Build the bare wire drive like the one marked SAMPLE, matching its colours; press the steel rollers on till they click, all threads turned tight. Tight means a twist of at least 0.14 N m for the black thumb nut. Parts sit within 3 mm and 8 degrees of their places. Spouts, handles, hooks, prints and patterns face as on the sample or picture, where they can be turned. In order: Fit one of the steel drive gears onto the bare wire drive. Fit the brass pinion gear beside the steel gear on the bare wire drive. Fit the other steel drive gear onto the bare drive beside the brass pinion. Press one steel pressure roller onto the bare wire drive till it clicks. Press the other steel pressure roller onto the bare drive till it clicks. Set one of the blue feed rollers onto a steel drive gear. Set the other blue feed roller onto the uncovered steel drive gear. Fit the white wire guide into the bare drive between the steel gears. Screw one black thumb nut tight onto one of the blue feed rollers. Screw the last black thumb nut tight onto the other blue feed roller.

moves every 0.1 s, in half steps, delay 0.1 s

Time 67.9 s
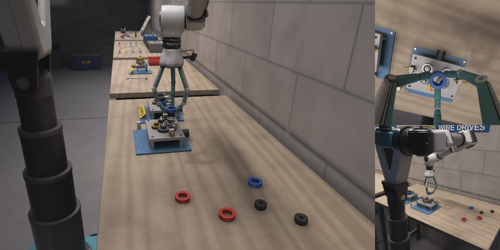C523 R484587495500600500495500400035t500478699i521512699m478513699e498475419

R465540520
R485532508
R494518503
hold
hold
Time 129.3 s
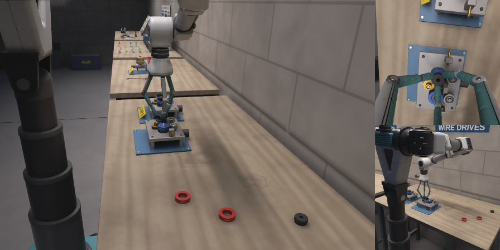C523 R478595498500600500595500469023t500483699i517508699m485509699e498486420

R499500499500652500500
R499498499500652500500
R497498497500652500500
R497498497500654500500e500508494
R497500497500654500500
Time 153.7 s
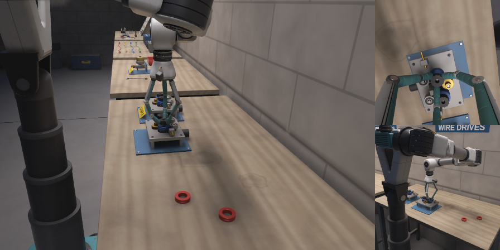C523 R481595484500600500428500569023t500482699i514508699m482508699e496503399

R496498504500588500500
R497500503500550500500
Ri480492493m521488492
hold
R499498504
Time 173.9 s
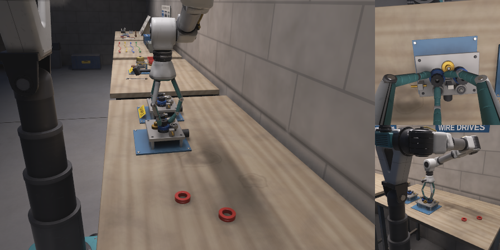C523 R481595484500600500537500593034t500476699i520511700m480511699e499483407

hold
Rt500504500i496498500m504498500
R499498501
Rt500504500i496498500m504498500
Rt500504500i496498500m500501500
Rt500504500i496498500m499500500
Rt500501500i498499499m503498499
Rt500506498i491495497m510494497
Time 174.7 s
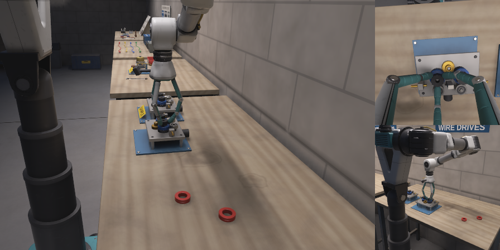C523 R481595484500600500537500593025t500482699i516509700m482510700e499483407

Rt500510496i486492494m516491494
R497498503500524500500t500511496i485491494
R497498503500570500500
R497498503500610500500i485492494m514491495
R497498503499636499500t500511496i484492494m515491495
R496498502499646499500i484491494m515490495
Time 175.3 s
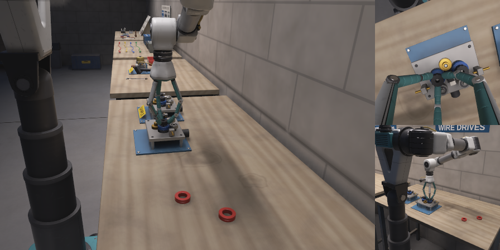C523 R481595484500600500569500572023t500482699i515508699m484510699e499484406

R497498500500650500500t500512497i483491494
R497498500500652500500m516489494e498516490
R497498500500652500500t500512496i482490493
R497498500500652500500t500514495i480489492m518488493
R497498500500652500500i479488491m519487492
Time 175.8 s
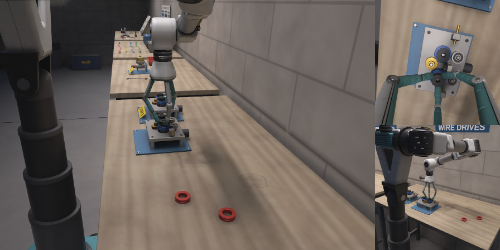C523 R481595485500600500595500469023t500483698i515508699m484510699e499488405

R497498500500652500500
R497498500500654500500t500514495i478488491e498514490
R494498500500654500500i478489491m518487493
R494498500500652500500
R494498500500652500500
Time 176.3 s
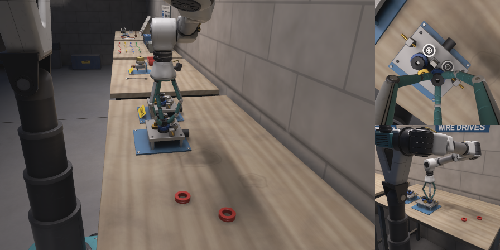C523 R481595484500600500520500402023t500483698i516508699m485510699e498492403

R494498500499652501500
R494498500499652501500
R496498502500652500500
R494498503500652500500
R494498503500652500500e494526489
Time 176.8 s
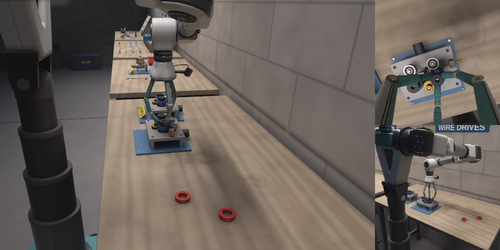C523 R481595484500600500426500433023t500482698i516507699m485509699e497497401

R494498503500652500500
R494498503500652500500
R494498503500652500500
R496498502500652500500e493528490
R497498503500652500500
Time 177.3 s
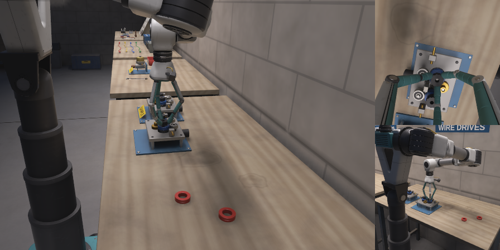C523 R481595484500600500402500520023t500482699i515507699m484509699e496502399

R497498503500652500500
R497498503500632500500
R497498503500594500500
R497498503500556500500
hold
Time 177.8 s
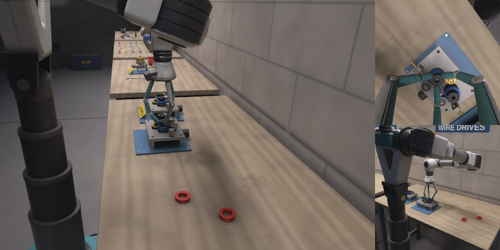C523 R481595484500600500455500589023t500482698i515507699m484509699e494508398

hold
hold
hold
hold
R497492503500484500500t500508498i490494497m509494497
R497488503500464500500t500501500i500500501m500500501
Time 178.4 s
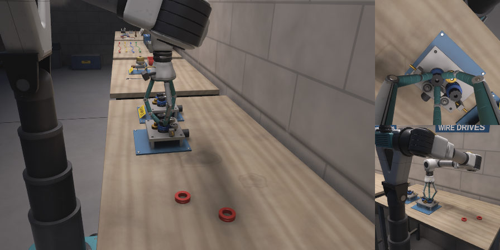C523 R481595484500600500460500591023t500482698i515507699m484509699e494509398

R497488503500428500500t500499500i501500500m499501500
R497490503500396500500t500499499i501500499e510466504
R499492501500372500500t500498499i502501499m499501499
R499496501500360500500m499501500
R499498501499356499500t500499500m498501500
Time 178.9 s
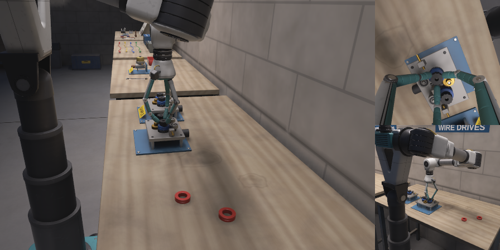C523 R481594484500600500415500553028t500479698i517509699m482510699e496503399

R497498500500356500500i503502500m498502500
R497498500500354500500t500499501
R497498500500354500500t500499501
R497498503500354500500t500499501e506472508
R499498501500354500500
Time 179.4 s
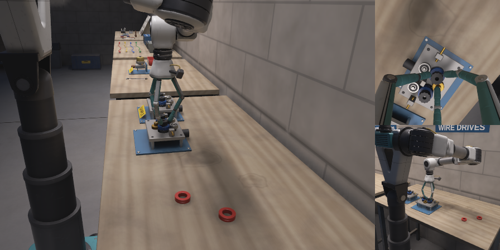C523 R481594484500600500406500467034t500477699i520511699m480512699e497499400

R499500501500354500500
R499498501500354500500i500501500
R497498500500354500500
R497498503500354500500e504476504
R497498500500354500500
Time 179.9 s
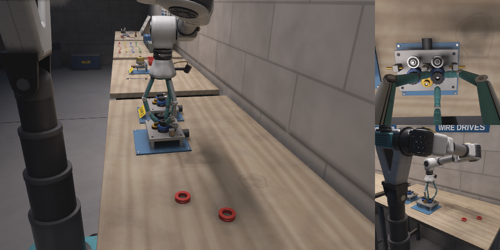C523 R481594484500600500487500401034t500476700i520512699m479512699e498493402

R499498501500354500500
R499498501500354500500
R499498501500354500500
R497498503500354500500e503480503
R496500502500354500500
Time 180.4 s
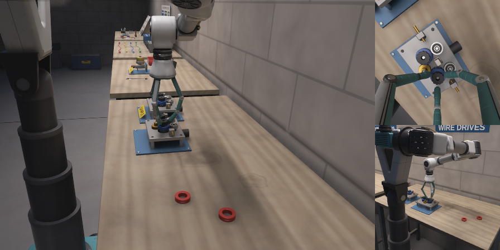C523 R481594484500600500576500435034t500476700i520512699m479512699e499489404

R497498500500354500500
R499498501500356500500
R499498501500356500500
R499500501500354500500e502480504
R499498501500354500500
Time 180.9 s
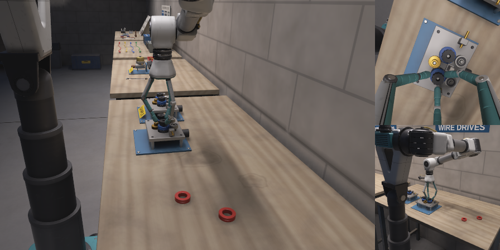C523 R481594484500600500596500529034t500476700i520512699m479512699e499486405

R497498503500358500500
R496504502499382501500
R497508503500414500500
R499508501500448500500
hold
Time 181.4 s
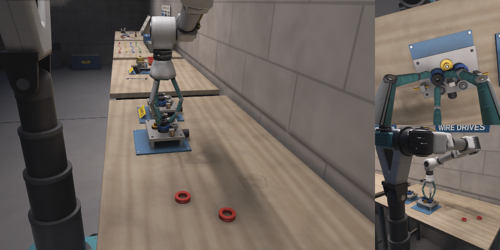C523 R481595484500600500544500590034t500476700i520512699m479512699e499484406

hold
hold
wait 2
Rt500503500i499499500m502499500
Rt500505500i497498500m504498500
Rt500505500m504498500
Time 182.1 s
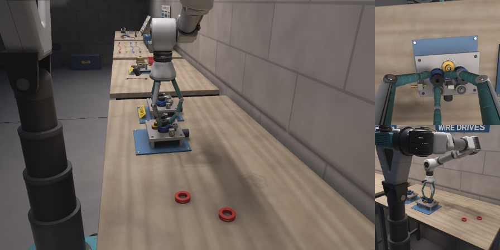C523 R481595484500600500538500593034t500477700i520512699m480511699e499484406

Rt500505500i497498500m504498500
Rt500501500i497498501m500501500
Ri497498501
R497498503t500502499i499500500m502499499
Rt500508498i493496497m510494497
Rt500513496i488493495m515491495
Rt500513496i486492495m515491495
R497498503500508500500i487492495
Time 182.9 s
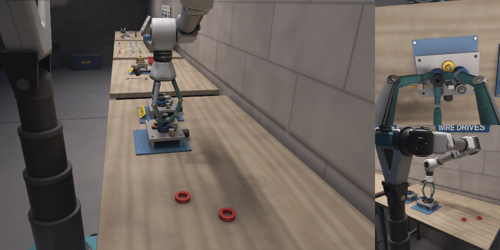C523 R481595484500600500538500593024t500483699i516509699m483510699e499484406

R497498503500546500500m515491495
R497498503500590500500t500513496i487491495
R497498503500626500500i486492495
R497498503500642500500i485492494m515489494
R497498503500648500500t500514496i484492494e498512496
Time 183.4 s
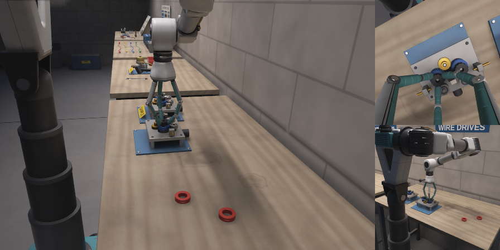C523 R481595484500600500582500557023t500483699i516508699m484510699e499486405

R496498502500652500500
R497498500500652500500i483492494m516488494
R497498500500652500500t500514495i483491493
R497498500500652500500i482490493m517487493
R497498500499652501500t500514495
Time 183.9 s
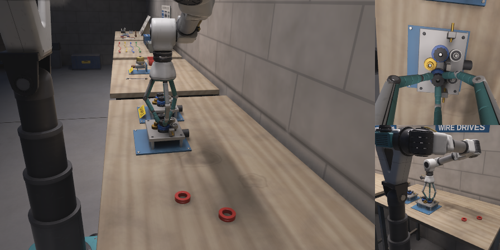C523 R481595485500600501591500458023t500484699i516508699m485511699e499489404

R497498500499652501500t500515495i480490492m517486493
R497498500500652500500t500516494i478489491m518485492
R497498500499648499500e498514490
R496498502499642499500t500516495i478490492
R494498500500624500500
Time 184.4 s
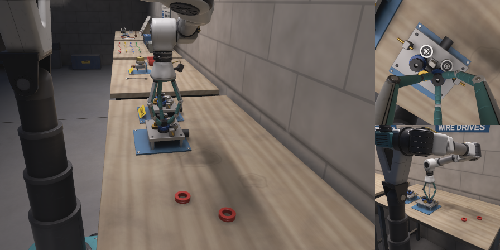C523 R481595485500600500512500401023t500483699i516508699m485510699e498493402

R494498500500606500500
R494498500500592500500
R494498500499586501500m517485493
R494498500499584501500
R496498502500584500500
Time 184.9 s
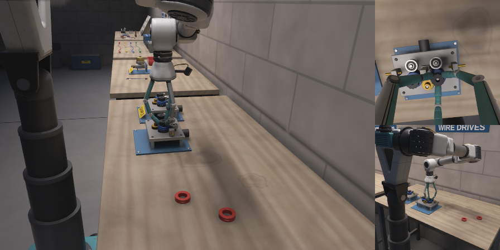C523 R481595484500600500448500415023t500483699i517506699m486510699e497497401

R496498502500584500500i476494491m514484493
R497498500500584500500
R497498500500582500500i475497491m511482493e497510494
R497498500500582500500
R496498499500584500500t501517494i474498491m510480493
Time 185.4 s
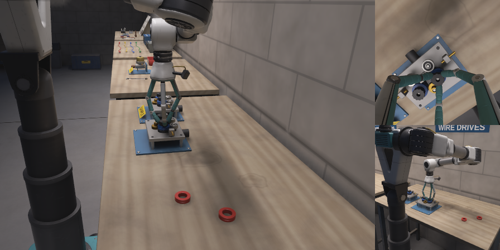C523 R481595485500600501410500456023t500483699i518504699m488512699e497499400

R496498499499582501500t501517494i473500491m509478493
R494498503499568501500t501517494i475503493m510475492
R493496504499550501500t501517494i476506493m510473492
R493496504499538499500t501517494i476509494
R493496507500532500500
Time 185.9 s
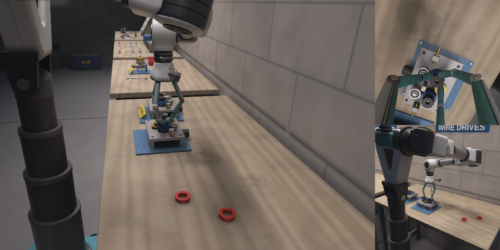C523 R481596483500600500400500497021t500483699i514499697m489516699e496502399

R495496509500530500500
R495496509500528500500t501517495i479511495
R495496509500528500500t501517495m509470492
R497498503500498500500t501517494
Rt501517494
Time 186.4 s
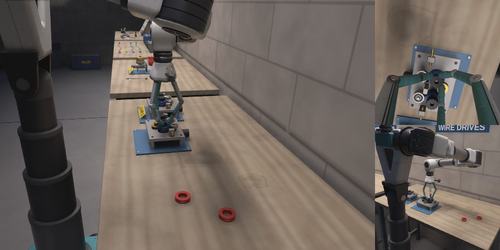C523 R481596483500600500401500513020t500482699i513503697m490516698e496503399

Rt501517494m507471492
Rt501517494m508471492
Rt501517494
Rt501513496i486500496m510479494
R497494506t500505499i494501499m503492499
R499490504t500499500i500501500m499500500
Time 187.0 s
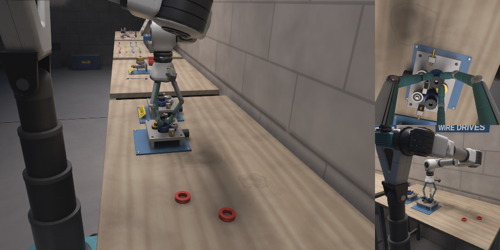C523 R481596483500600500400500508021t500483699i513504698m490517699e496503399

R499482504t500499500i501501500
R497470503501500499500t500498500i501502500m498500500
R491446497511500488500t500498500m497500500
R485422489520500478500t500495500i504504500m495501500
R477410478530500471500t500490500i510508501m488501500
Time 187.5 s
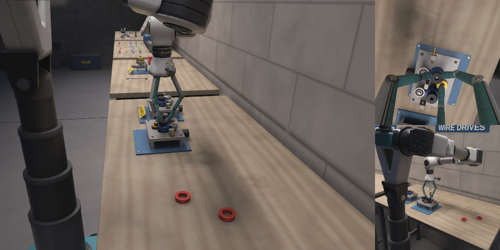C523 R481588483505600504400504509028t500479699i516506698m486518699e497499395

R468412470534500466500t500485500i515511501m484502500
R468430470536500465500t500483500i517511501m482503500
R471450476534500466500t500489500
R480470487525500476500i506504500
R488484495514500485500i502502500
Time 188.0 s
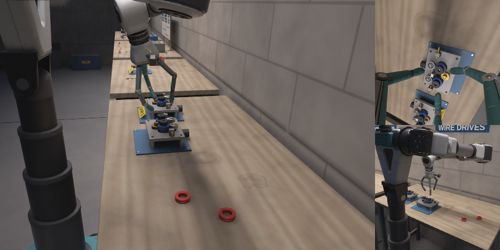C523 R477575479526593527404524512068t500459699i535520699m465521699e495494381

Re498496487
hold
hold
hold
hold
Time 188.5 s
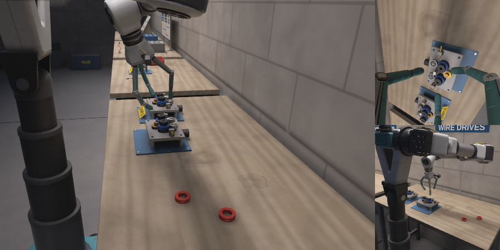C523 R477574479529591529404526512069t500459699i536520699m465521699e495494380

hold
hold
hold
hold
hold
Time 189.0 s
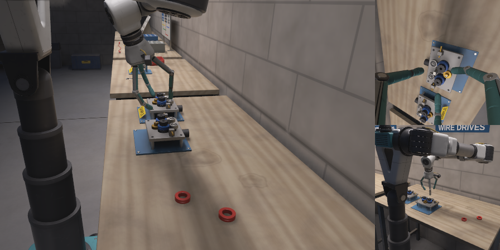C523 R477574479529591529404526512069t500459699i536520699m465521699e495494380

hold
hold
hold
hold
hold
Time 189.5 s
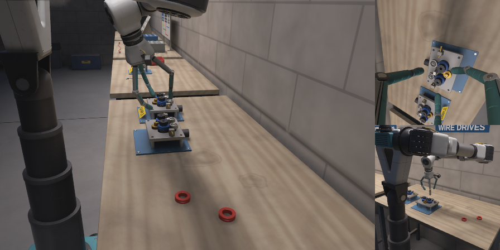C523 R477574479529591529404526512069t500459699i536520699m465521699e495494380

done
